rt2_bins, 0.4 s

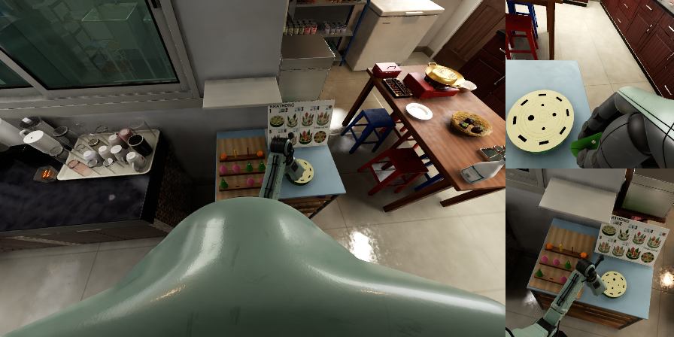R 517 -230 179, 35 10 -93, -58 -76 -30, 8, tips 20 41 149, 31 68 150, 8 68 150, -13 49 75. Camera 97 -6 952, 50 -4 -86, -8 -100 0

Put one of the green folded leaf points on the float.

0 127 99 125 127 115 71 255 128 128 128 128 128 128 128 128 128 128 128 128
